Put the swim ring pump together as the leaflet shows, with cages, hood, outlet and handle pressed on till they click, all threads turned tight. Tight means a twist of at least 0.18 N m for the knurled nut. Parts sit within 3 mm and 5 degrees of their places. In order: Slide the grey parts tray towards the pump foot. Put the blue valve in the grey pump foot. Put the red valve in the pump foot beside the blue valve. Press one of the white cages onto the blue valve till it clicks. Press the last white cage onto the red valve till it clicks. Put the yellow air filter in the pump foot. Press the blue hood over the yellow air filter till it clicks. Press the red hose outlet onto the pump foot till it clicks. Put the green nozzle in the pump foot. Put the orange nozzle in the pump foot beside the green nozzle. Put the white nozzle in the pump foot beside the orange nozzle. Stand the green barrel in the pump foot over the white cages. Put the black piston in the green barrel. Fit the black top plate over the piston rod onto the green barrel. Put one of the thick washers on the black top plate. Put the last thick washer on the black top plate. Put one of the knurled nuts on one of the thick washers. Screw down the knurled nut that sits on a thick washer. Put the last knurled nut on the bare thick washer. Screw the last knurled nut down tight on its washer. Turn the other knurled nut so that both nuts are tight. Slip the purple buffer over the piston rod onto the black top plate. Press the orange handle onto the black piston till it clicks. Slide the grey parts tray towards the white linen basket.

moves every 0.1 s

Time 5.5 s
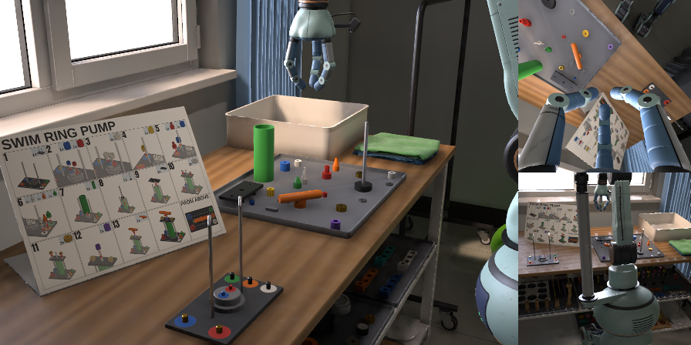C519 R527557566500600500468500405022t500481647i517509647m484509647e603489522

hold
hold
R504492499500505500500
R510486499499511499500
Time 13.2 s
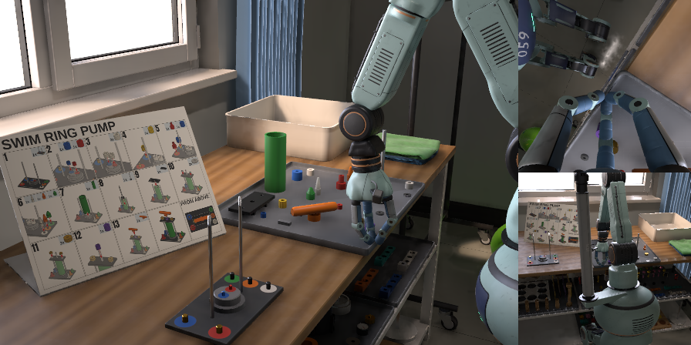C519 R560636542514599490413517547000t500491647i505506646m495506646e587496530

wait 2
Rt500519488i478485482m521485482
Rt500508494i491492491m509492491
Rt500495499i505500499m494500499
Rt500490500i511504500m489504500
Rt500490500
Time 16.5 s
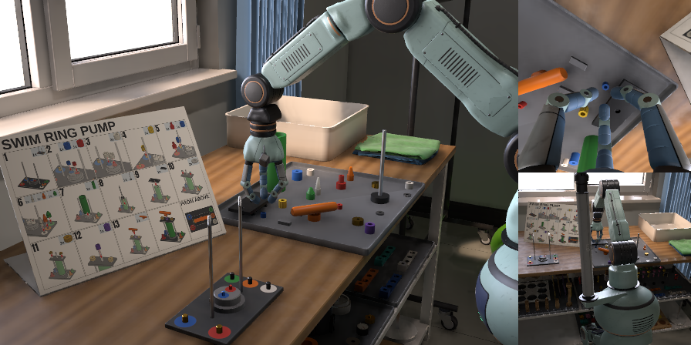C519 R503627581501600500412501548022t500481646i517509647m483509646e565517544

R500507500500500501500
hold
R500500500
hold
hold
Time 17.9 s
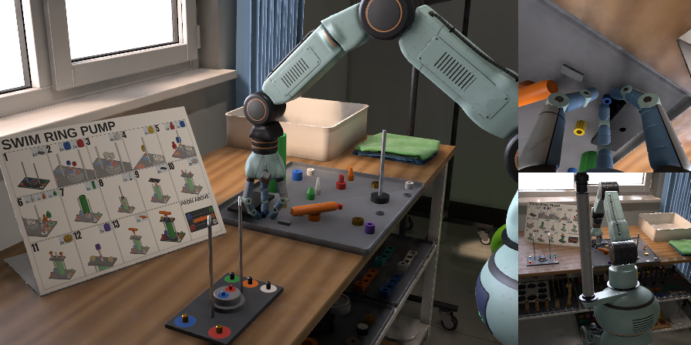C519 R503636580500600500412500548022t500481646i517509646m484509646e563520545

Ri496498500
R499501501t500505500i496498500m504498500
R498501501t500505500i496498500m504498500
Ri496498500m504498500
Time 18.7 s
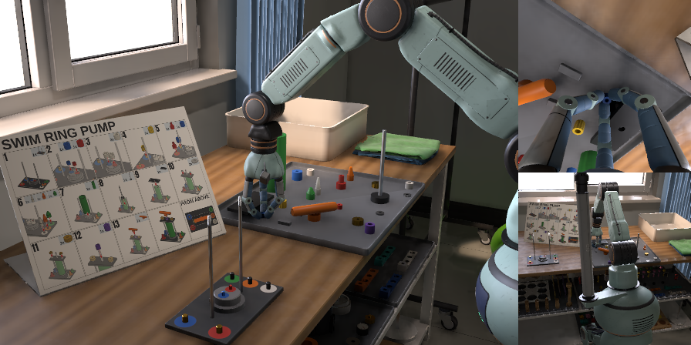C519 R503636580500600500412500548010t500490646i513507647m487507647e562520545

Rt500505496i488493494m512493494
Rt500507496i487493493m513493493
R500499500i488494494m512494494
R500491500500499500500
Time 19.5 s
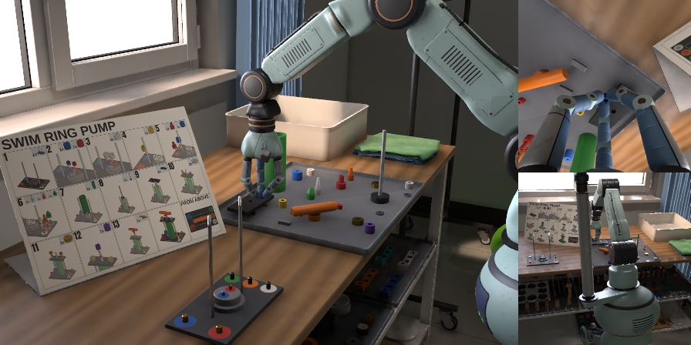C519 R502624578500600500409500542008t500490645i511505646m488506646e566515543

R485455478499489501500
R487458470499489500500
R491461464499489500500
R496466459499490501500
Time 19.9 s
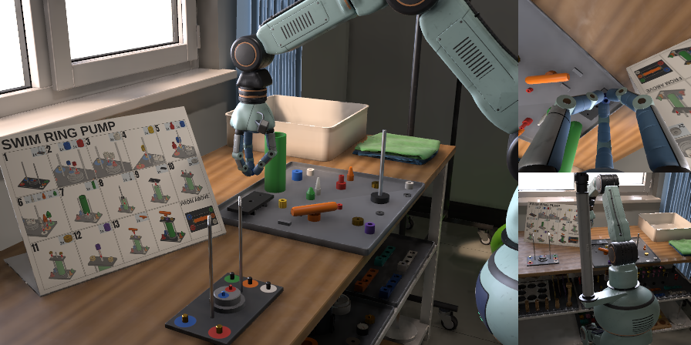C519 R496603564498600499403499525008t500490645i511505646m488506646e571508535

R498470456499490501500
R499473454499489501500
R498475452499489501500t500506497i488496494m513495493
R498478450499490500500
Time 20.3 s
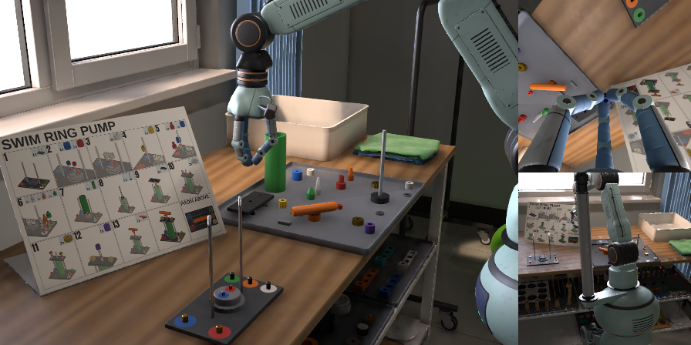C519 R495591543497600498400497509008t500490645i511506646m488506646e577501527

R498480450499490500500
R497481449498489501500
R497482449498489501500
R497483449499489501500
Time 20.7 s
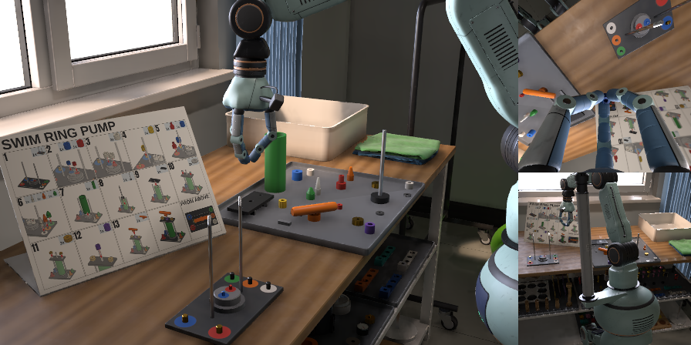C519 R494583521496600496400496493008t500490645i511506646m488506646e580498520

R497485448499489501500
R496487447499489501500
R495492448499490501500
R493501448499490501500
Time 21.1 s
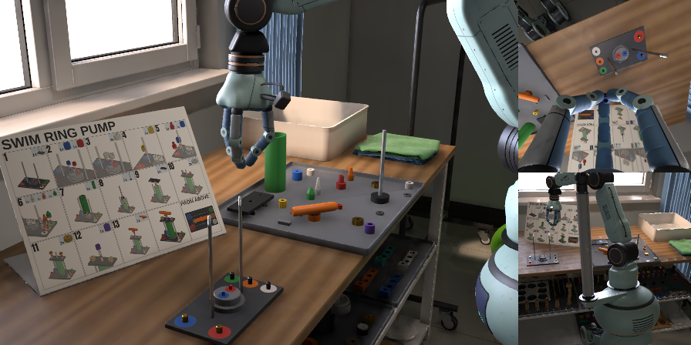C519 R493579497495600495403494477008t500490645i511506646m488506646e580498514

R491512452499489501500
R489528463499489501500
R488542475499490502500
R491547485498491502500
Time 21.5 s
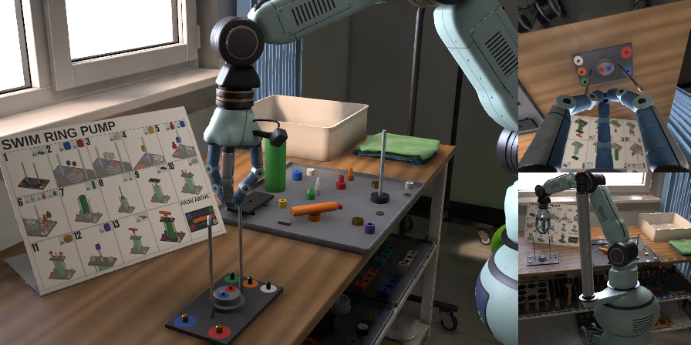C519 R488592482495600494408493462008t500490645i511506646m488506646e573503508

R494544491499491501500
R496538495499493501500
R497531497499496501500
R499523499500498501500
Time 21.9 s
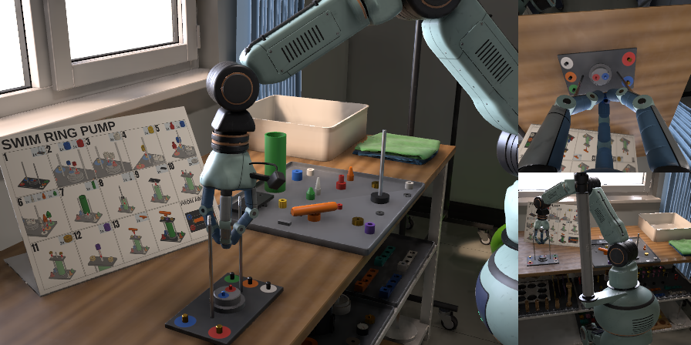C519 R486608480495600492411492454008t500490645i511506646m488506646e566508506

R499515500
R499507500
R500503500
hold
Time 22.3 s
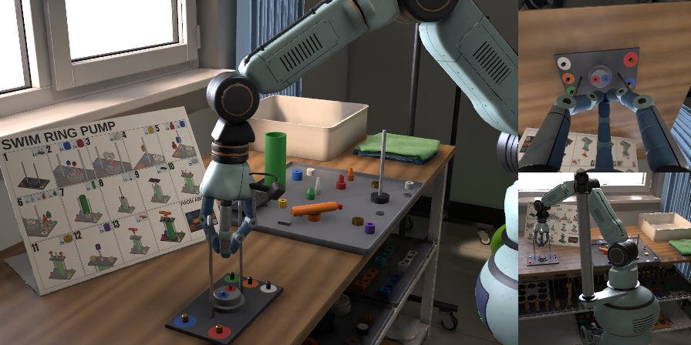C519 R486611480494600493412491454008t500490645i511506646m488506646e565510506

hold
Rt500505498i487496494
hold
hold
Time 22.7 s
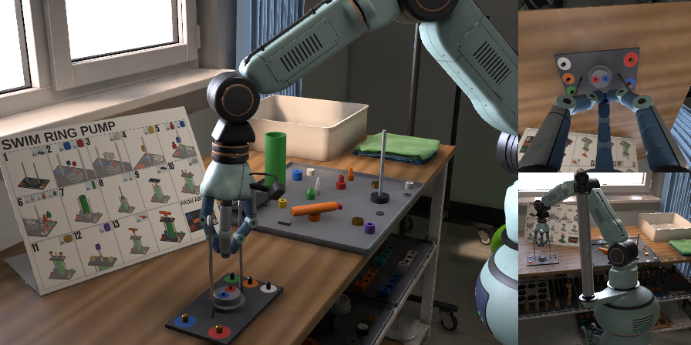C519 R486611480494600493412491454008t500490646i511506646m488506646e565510506

R499509498
R497519496499500501500
R497525496
R498526498
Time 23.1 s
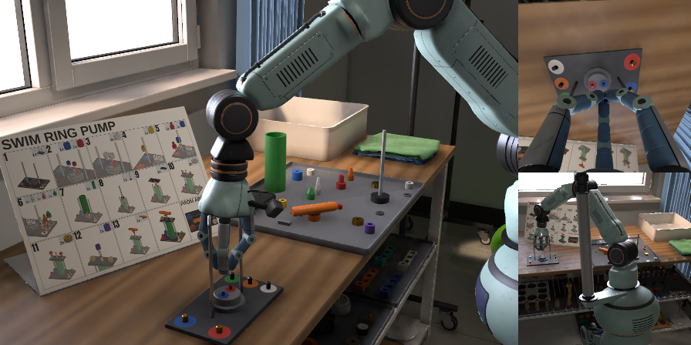C519 R485619479493599492412490454008t500490646i510506646m488505646e562512505

R498523498
R499518498
R499510499
hold
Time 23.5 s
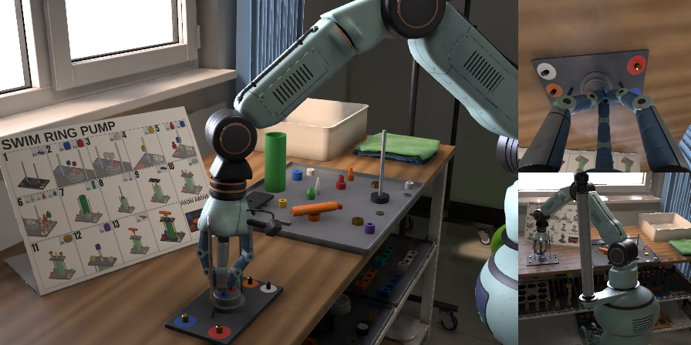C519 R485626478493599492412490454008t500490646i510506646m488505646e559516504

hold
Ri489495494m514496493
hold
hold
R501501500
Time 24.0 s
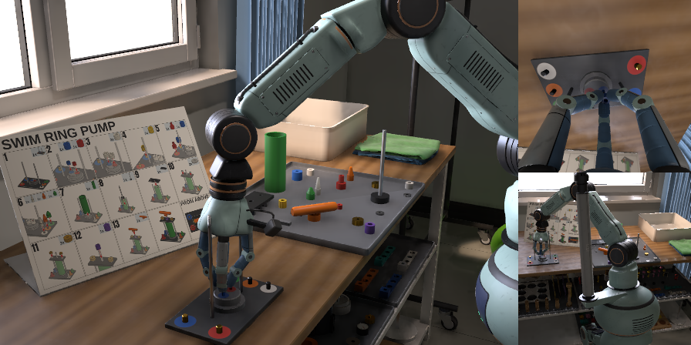C519 R485626478493599492412490454008t500490646i511506646m488506646e559516504

R502503501
R502504501
R501504501
R500504500
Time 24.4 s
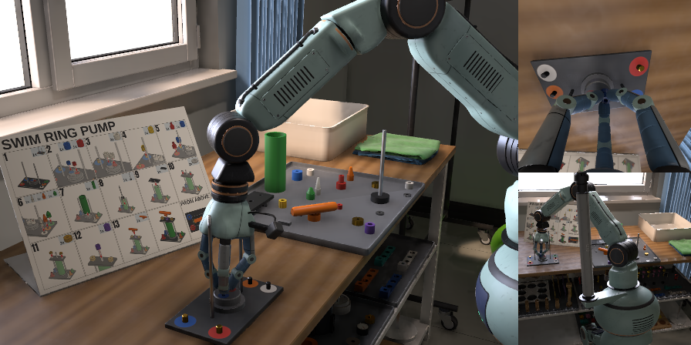C519 R485627478493599492412490454008t500490646i511506646m488506646e559516504

R500504500
R500504500
R500505500
R500504500
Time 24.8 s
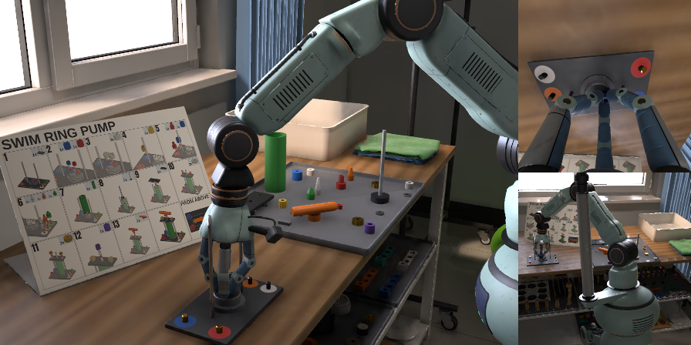C519 R485629478493599492412490454008t500490646i511506646m488506646e558517504

hold
R500500500
hold
hold
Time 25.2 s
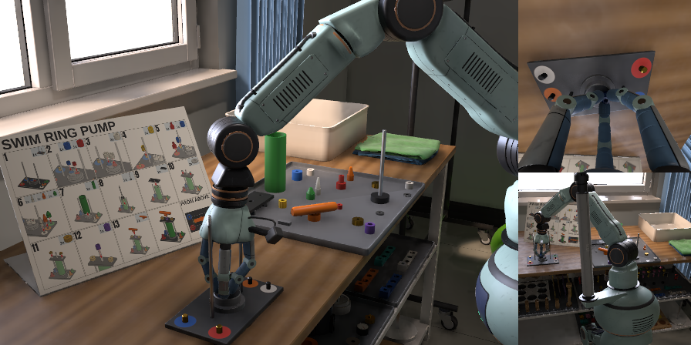C519 R485629478493599492412490454008t500490646i511506646m488506646e558517504

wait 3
Rt500503499i494497497m507497497
Rt500501500i499500500m501500500
Rt500498500i502501500m498501500
Rt500495500i503502500m497502500
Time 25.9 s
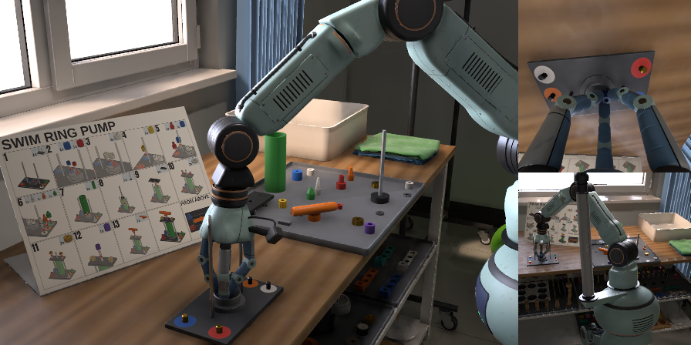C519 R485629478493599492412490454011t500489646i513507647m487507647e558517504

Ri503502499m497502499
hold
Rm499500500
Rt500498500
hold
Rm501500500
Rt500498501
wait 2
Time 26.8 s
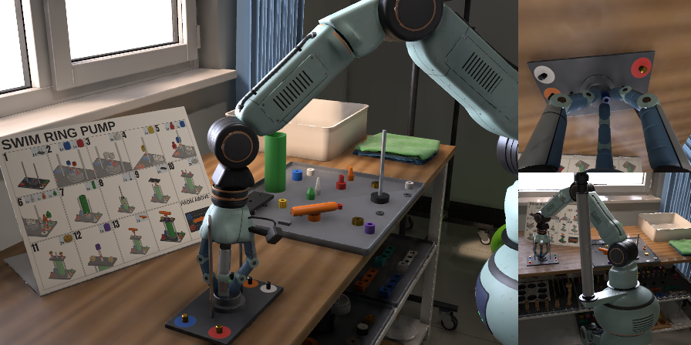C519 R485629478493599492412490454017t500485646i515509646m485508646e558517504

R500491501t500495501i501501500m499501500
R500481501t500494501
R501471502t500497500
R502466502m499501500
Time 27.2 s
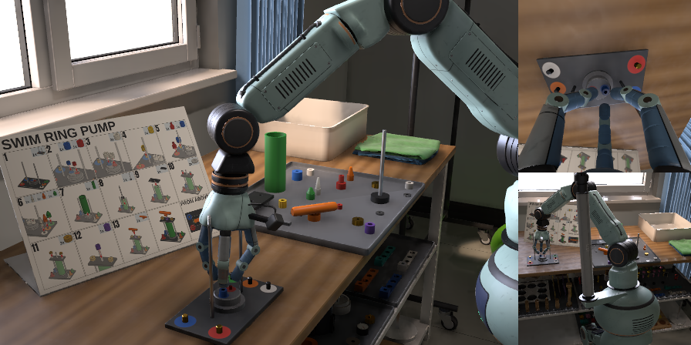C519 R485621479493599492412490454022t500480646i516509646m484509646e561513505

R503464503t500501500
R504463503
R507461503
R512459503501499499500
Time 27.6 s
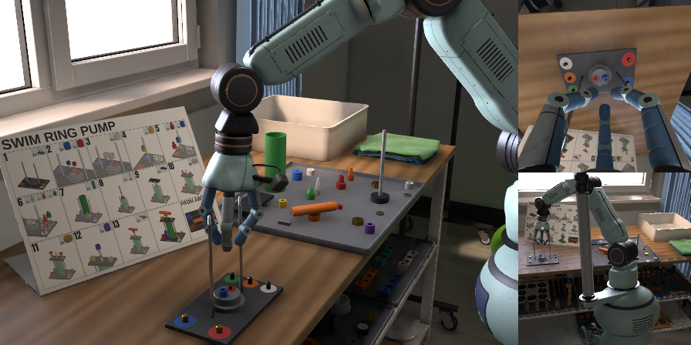C519 R487605480493599492412490454022t500481646i516509646m484510646e568506507

R525462503
R536467505501499499500
R539477517501499499500
R536487531501499499500
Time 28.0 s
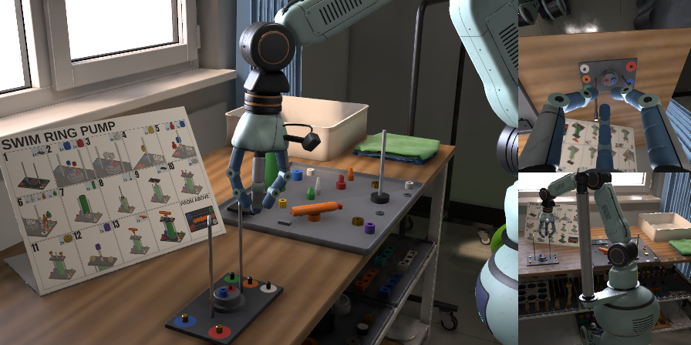C519 R499592482493600493412491453022t500481646i516510646m484510646e583496511

R531495541501499498500
R527501547501499498500
R523505549501498499500
R521507550501498499500
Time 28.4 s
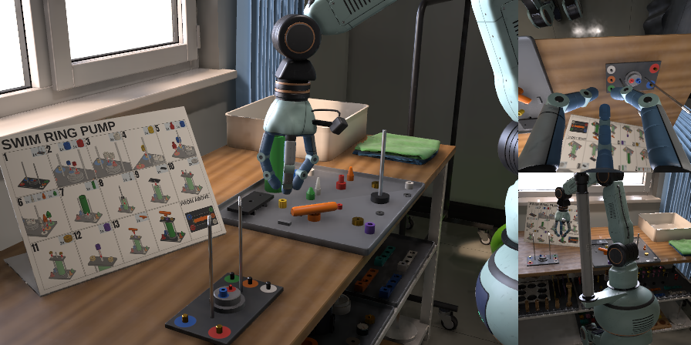C519 R513590503494600494413492451022t500481646i516510646m484510646e595491517

R521509550502499498500
R520510549
R520512549502499499500
R521513549
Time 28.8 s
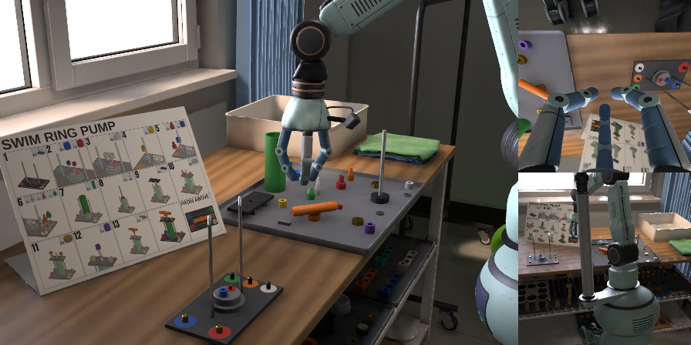C519 R521594522496600495414494449022t500481646i516510646m484510646e600489519

R520515548502499499500
R519515547502499499500
R519516547502499499500
R520517548502499499500
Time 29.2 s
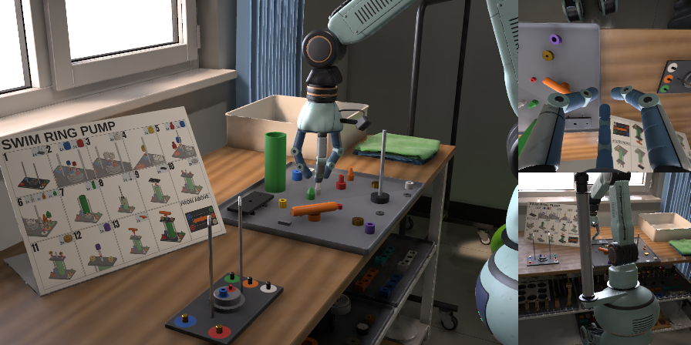C519 R531601546497600496415495448022t500481646i516510646m484510646e600490522

R520519548502499499500
R519519548502499499500
R518519548502499499500
R518519547502499499500
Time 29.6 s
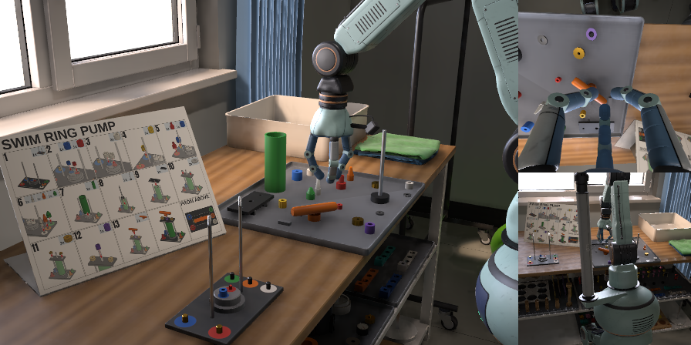C519 R539609566498600498416497446022t500481646i516510646m484510646e596492528

R517521548502499499500
R516522547502499499500
R514524542
R512526535501499499500
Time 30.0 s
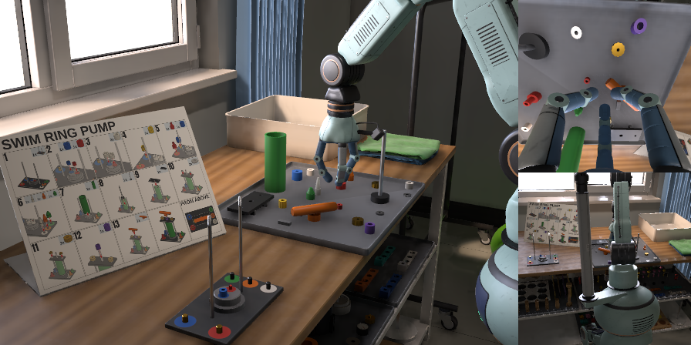C519 R546618586499600499417499445022t500481646i516510646m484510646e590497538

R508527525501499499500
R504526515502499500500
R502521506
R501515502
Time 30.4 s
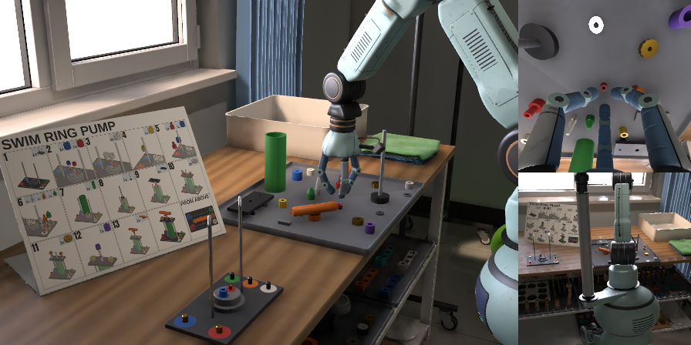C519 R549629593500600500417500444022t500481646i516510646m484510646e585502546

R500508500
hold
hold
R500500500
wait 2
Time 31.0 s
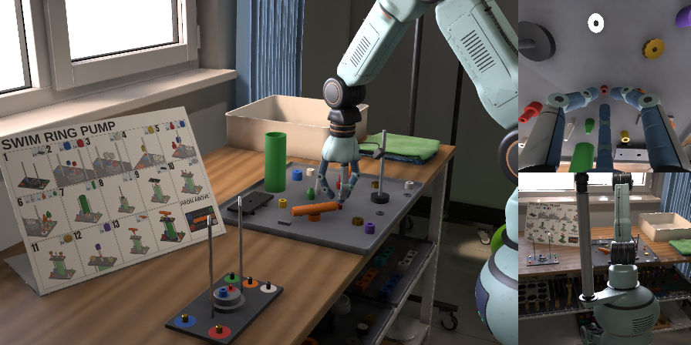C519 R549631593500600500417500444022t500481646i516510646m484510646e585503547

R500507500
R501513500
R501514500
R500511500
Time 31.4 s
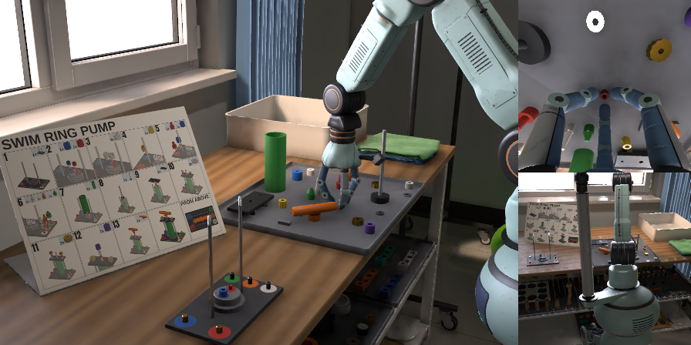C519 R549635594500600500417500444022t500481646i516510646m484510646e583505549

R500506500
hold
hold
Rt500504500i496498500m504497500
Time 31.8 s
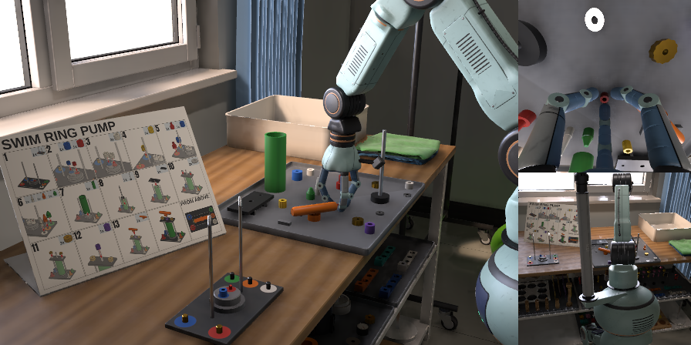C519 R549636593500600500417500444022t500481646i516510646m484510646e582506550

hold
Rt500505500
Rt500505500i496498500m504498500
Rt500504500i496498500m504498500
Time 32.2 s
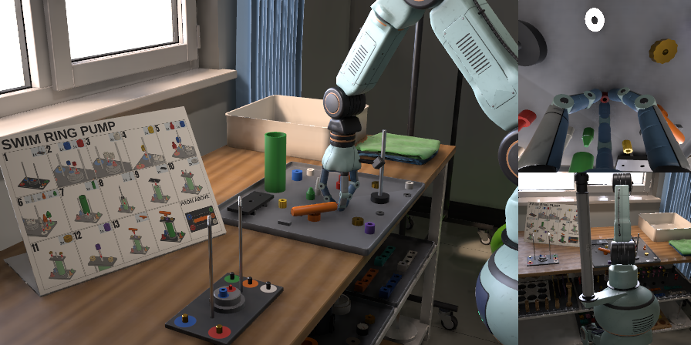C519 R549636594500600500417500444012t500487647i512507647m488507647e582506550

Rt500505500i496498500m504498500
Rt500502499i498498499m502499499
Rt500505497i494496496m506496496
Rt500508495i490494493m510494493
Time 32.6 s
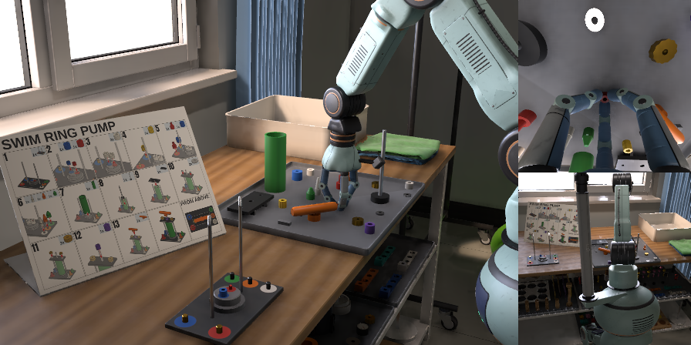C519 R549636593500600500417500444009t500488646i511507646m489506646e582506550

Ri489494493m511494493
Ri490494494m510494494
hold
Ri491494495
hold
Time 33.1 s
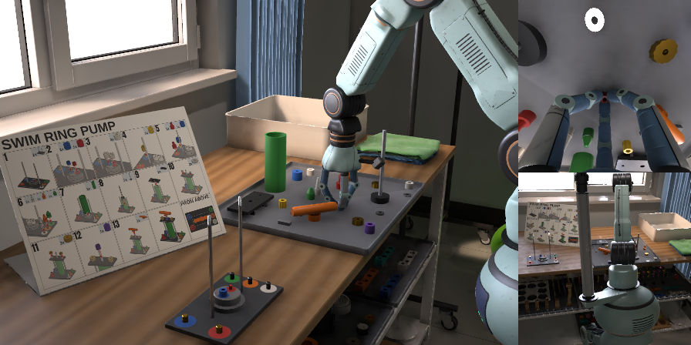C519 R549636593500600500417500444008t500488646i511506646m490506646e582506550

hold
R500491500
R500480500
R499469498
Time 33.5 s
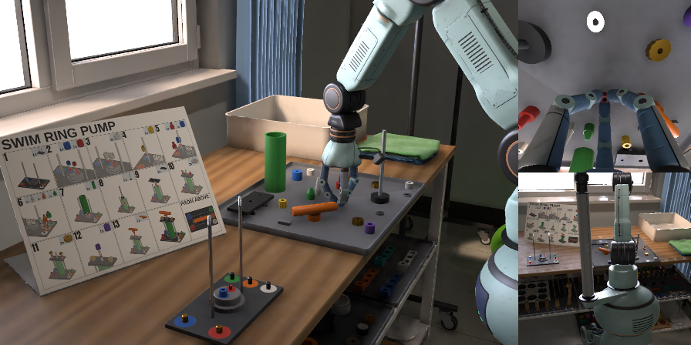C519 R549632593500600500417500444008t500488646i511506646m490506646e584504548

R497460495
R493455489501499499500
R489454483
R485460472m509494495
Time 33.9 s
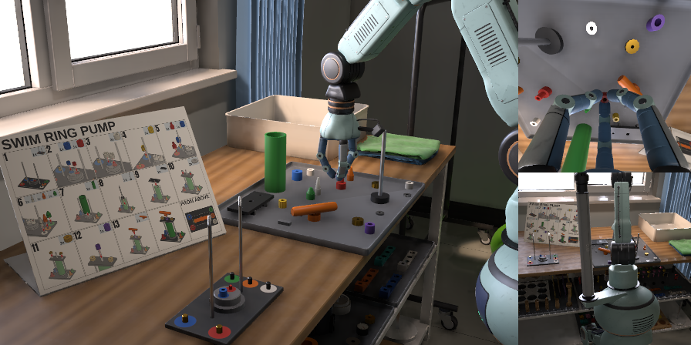C519 R546613589500600502418501443008t500488646i511506646m490506646e591496537

R481469464500500499500
R478475458501500499500
R477479456
R478482455
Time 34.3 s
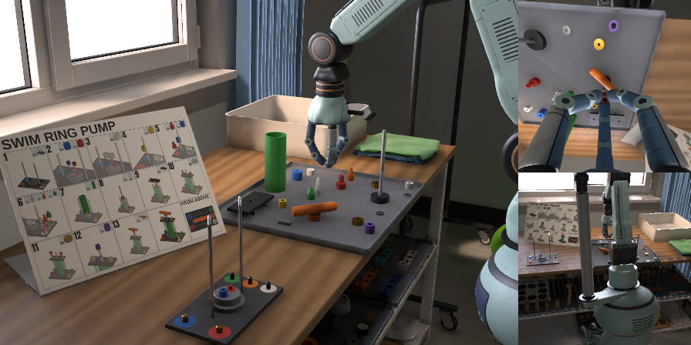C519 R537601571501600504418503443008t500488646i511506646m490506646e597492527

R478484455500500500500
R477485454
R476486454500499500500
R476487454
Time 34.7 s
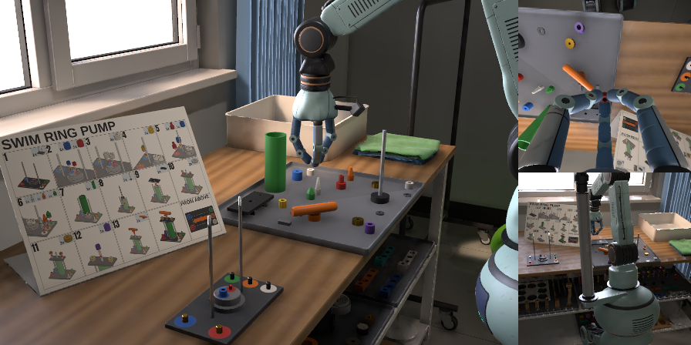C519 R527594551501600505418504443008t500488646i511506646m490506646e598490522

R477487453500500500500
R477487453500500500500
R476488453
R477489453500499499500
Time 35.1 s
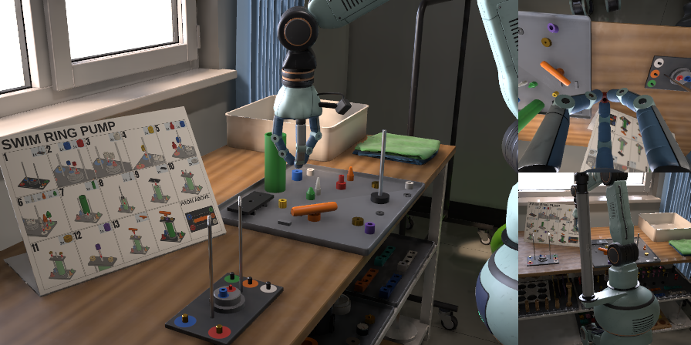C519 R517589531501600506418505443008t500488646i511506646m490506646e596491520

R476489452
R476490453500500500500
R477491453
R477493453500500500500
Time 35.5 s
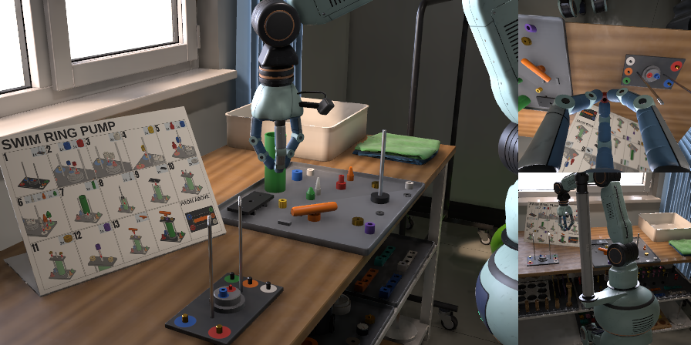C519 R507584510502600507418506443008t500488646i511506646m490506646e588494515

R475495452
R474500453500499500500
R473506456
R472519463500500500500
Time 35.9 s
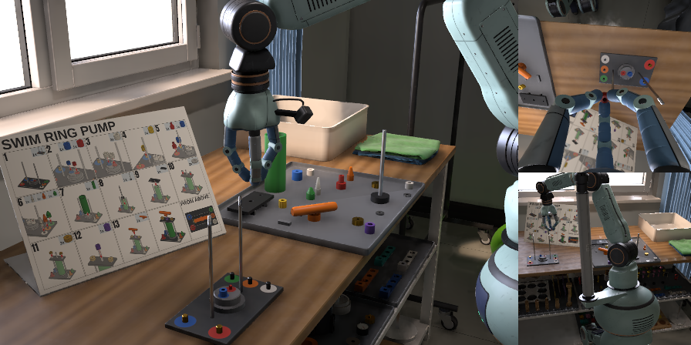C519 R496584490503600508419507442008t500488646i511506646m490506646e576501508

R473532472
R480541484500500500500
R487545493
R494542499500499501500
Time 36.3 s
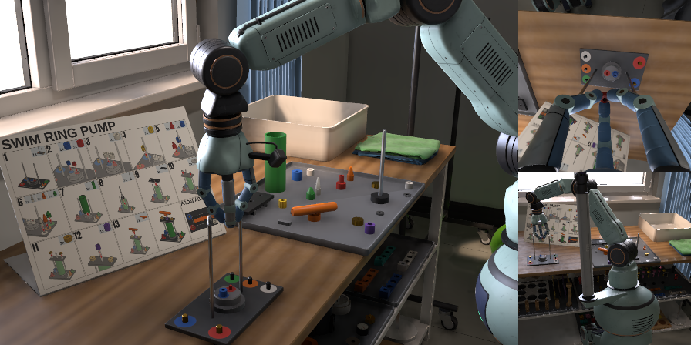C519 R488597481504600509419508442008t500488646i511506646m490506646e564511501

R498538502
R501534503500500501500
R502533503
R501530503
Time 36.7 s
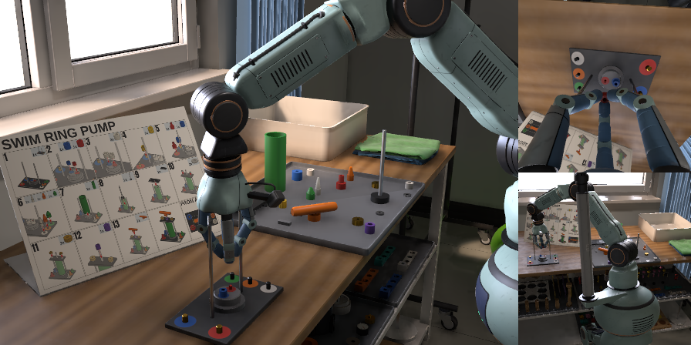C519 R487616482503600509419508442008t500488646i511506646m490506646e559516501

R501527503t500508496m508494496
R501521502
R501515501
R500508501
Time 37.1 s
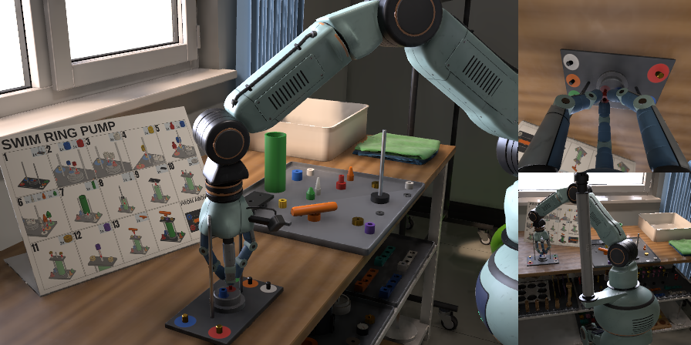C519 R487625483503600509419508442008t500488646i511506646m489505646e557519500

hold
hold
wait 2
R500501500
R500502500
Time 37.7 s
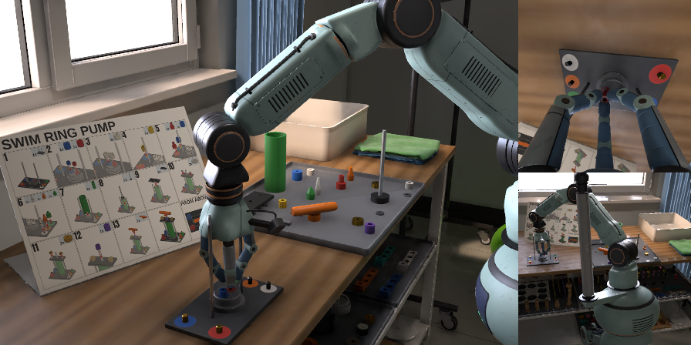C519 R487626483503600509419508442008t500488646i511506646m489505646e556519501

R499503501
R499503501
R500503500
R501504500i492493495m509495495
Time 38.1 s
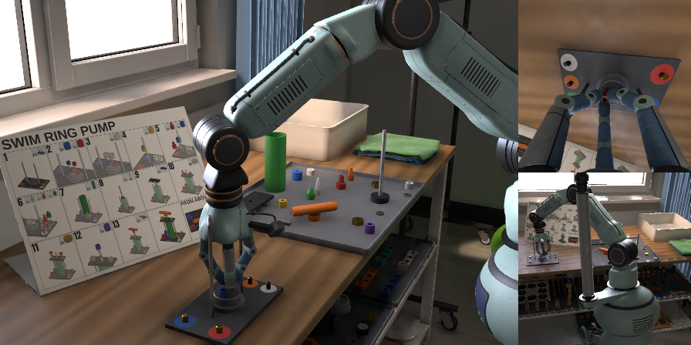C519 R487627483503600509419508442008t500488646i511506646m489505646e556520500

R500505500
R500505500
R500503500
R500501500
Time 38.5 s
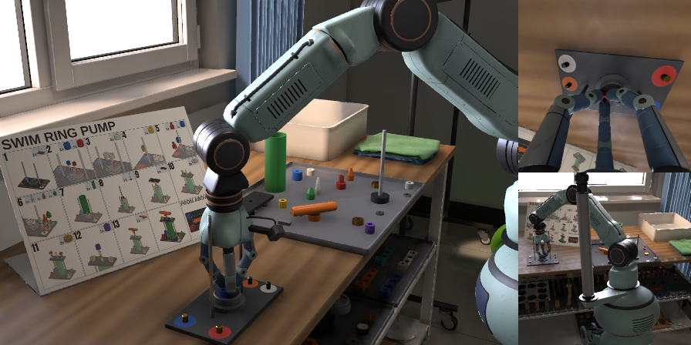C519 R487629483503600509419508442008t500488646i511506646m490506646e555520500

R500501500
hold
hold
Rt500504498i495497498m504497498
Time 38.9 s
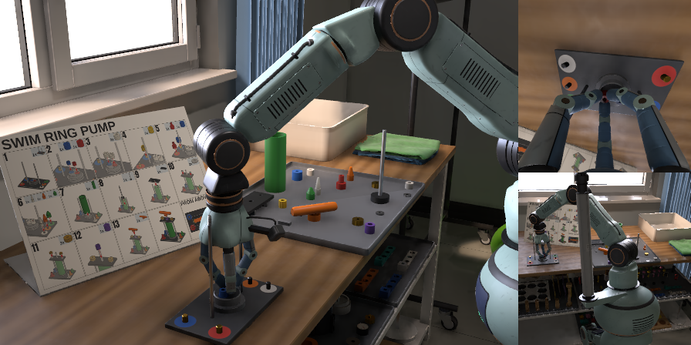C519 R487629483503600509419507442008t500488646i511506646m490506646e555520500

Rt500501500i500500501m501500500
Rt500498500i502501500m498501500
Rt500497500i504502500m497502500
Ri503502500
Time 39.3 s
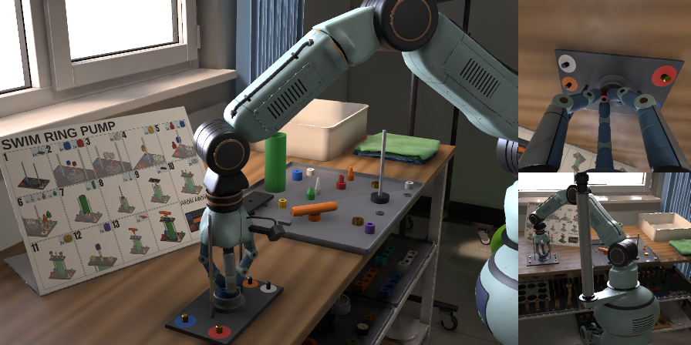C519 R487629483503600509419508442013t500485647i512506645m488507646e555520500

hold
Ri502502501m498501500
Ri503502501m498501500
hold
